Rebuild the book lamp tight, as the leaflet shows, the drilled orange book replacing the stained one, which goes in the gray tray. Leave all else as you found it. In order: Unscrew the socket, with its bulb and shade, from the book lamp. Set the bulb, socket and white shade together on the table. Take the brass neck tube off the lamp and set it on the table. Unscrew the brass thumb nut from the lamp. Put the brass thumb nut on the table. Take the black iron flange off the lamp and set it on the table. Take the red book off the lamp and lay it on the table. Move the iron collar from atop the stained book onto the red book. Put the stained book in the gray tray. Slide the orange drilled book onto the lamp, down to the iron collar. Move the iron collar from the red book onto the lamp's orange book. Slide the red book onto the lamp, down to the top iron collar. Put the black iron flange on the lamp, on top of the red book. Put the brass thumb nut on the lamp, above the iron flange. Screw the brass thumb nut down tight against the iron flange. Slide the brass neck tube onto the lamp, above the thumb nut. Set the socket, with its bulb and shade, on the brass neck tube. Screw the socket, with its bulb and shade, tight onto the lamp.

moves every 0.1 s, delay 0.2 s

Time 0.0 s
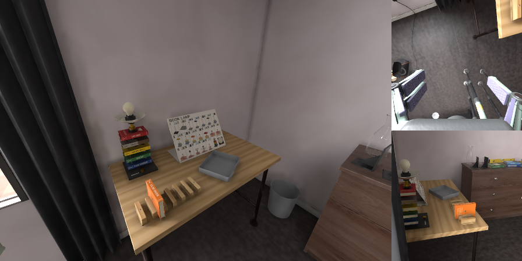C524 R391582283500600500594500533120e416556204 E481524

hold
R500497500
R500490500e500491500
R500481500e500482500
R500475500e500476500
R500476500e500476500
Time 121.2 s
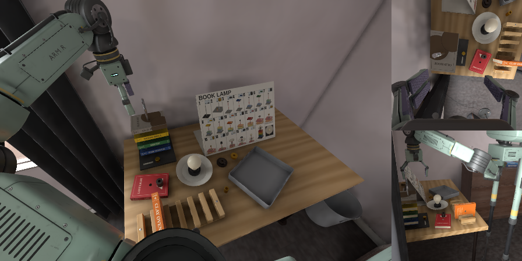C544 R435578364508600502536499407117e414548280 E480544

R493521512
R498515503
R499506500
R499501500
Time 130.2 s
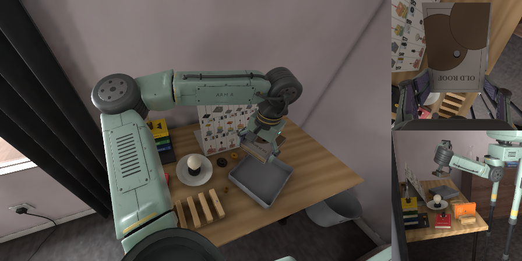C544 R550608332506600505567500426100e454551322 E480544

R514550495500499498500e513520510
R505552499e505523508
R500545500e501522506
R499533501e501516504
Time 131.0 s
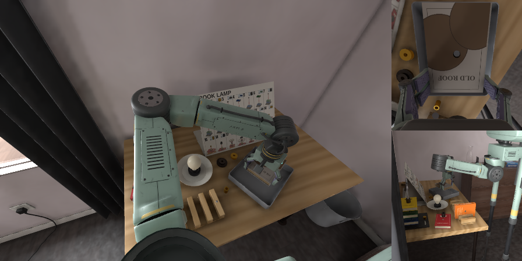C544 R560638328507600506570500428100e467563330 E480544

hold
R497505500
R495513498
R494522498
R496527499
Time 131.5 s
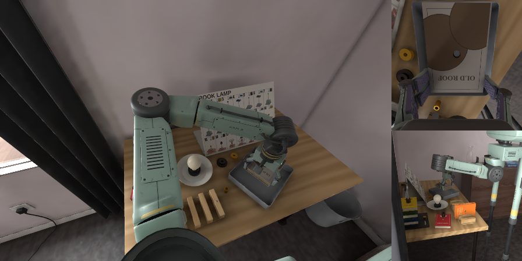C544 R559640328506600506570500428100e466564330 E480544

R498526499e502512502
R500518499e504505501
R500511500e503505501
R500508500e501506501
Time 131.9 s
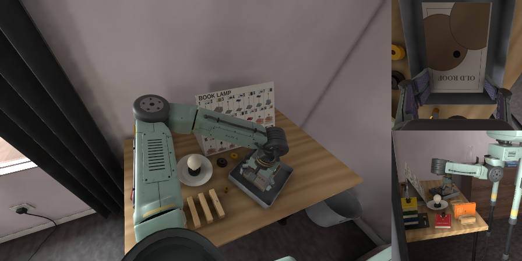C544 R558650328506600506570500428100e466569331 E480544

R500505500e501502500
Re501502500
hold
hold
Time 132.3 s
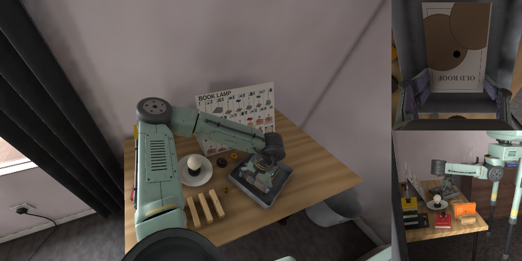C544 R558653328506600506570500428100e466570331 E480544

hold
hold
R500500500500500500516
hold
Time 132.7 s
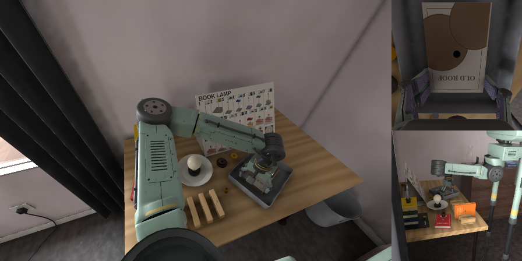C544 R558654328506600506570500428100e466571331 E480544

hold
hold
hold
hold
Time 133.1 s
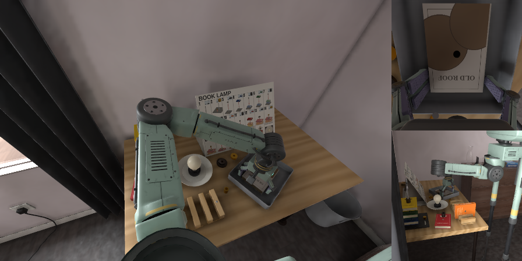C544 R558654328506600506570500428115e466571331 E480544

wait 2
R500490500
R500479500
R500464500e497478495
R500454500499500501500
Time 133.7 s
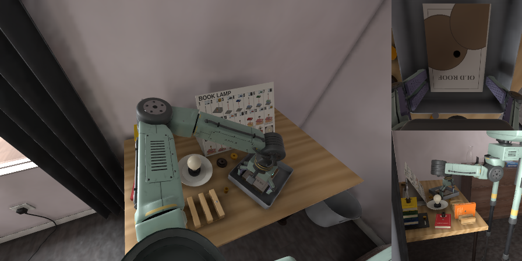C544 R558652328506600506570500428116e466571331 E480544

R499448500498500502500
R500446500497500503500
R500447499497500504500e505474495
R500449499497500504500e506473494
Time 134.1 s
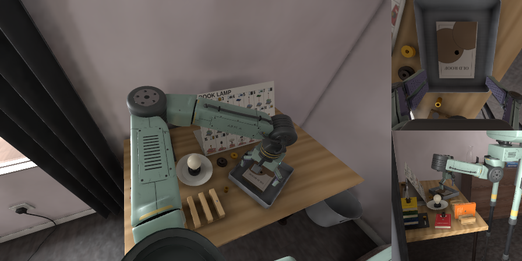C544 R557634328506600505570500428116e465560329 E480544

R500459500497500503500
R500473500
R501486500
hold
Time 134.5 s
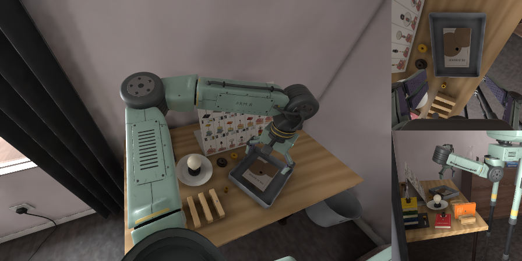C544 R557614328501600501570500429116e466551327 E480544

R500500500
hold
hold
hold
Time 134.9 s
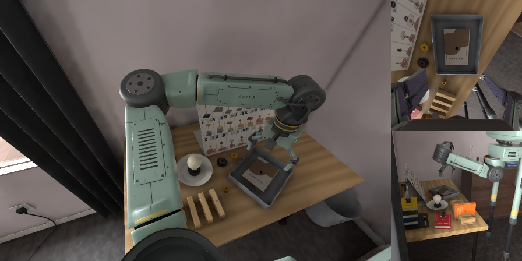C544 R557610328500600501570500429116e467550326 E480544

B498499500
B492494500
B483487500
B474481500
B465475500
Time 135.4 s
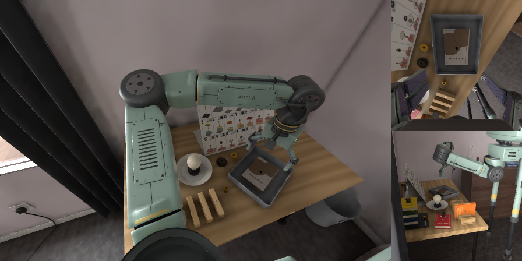C544 R557610327501600500570500429116e468550325 E480544

B459470500
B453465500
B448462500
B444459500
